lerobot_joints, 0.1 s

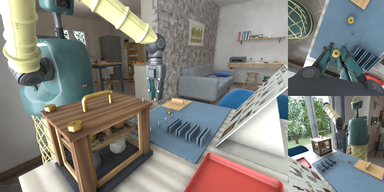R joints 134 14 45 103 -48 -59 -31, 699 17 136, 0 -1 -100, 100 -1 0, 21. Torso joints 490. Base. Camera 970 -546 328, -49 82 -29, 86 50 -3
{"j1.pos": 134.2, "j2.pos": 14.1, "j3.pos": 44.9, "j4.pos": 102.9, "j5.pos": -48.1, "j6.pos": -58.6, "j7.pos": -31.0, "grip.pos": 18, "t1.pos": 489.6, "forward.pos": 0.0, "left.pos": 0.0, "turn_left.pos": 0.0}

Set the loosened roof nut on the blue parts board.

{"j1.pos": 132.3, "j2.pos": 8.8, "j3.pos": 42.3, "j4.pos": 100.4, "j5.pos": -46.0, "j6.pos": -53.8, "j7.pos": -19.5, "grip.pos": 11, "t1.pos": 489.5, "forward.pos": 0.0, "left.pos": 0.1, "turn_left.pos": 0.0}
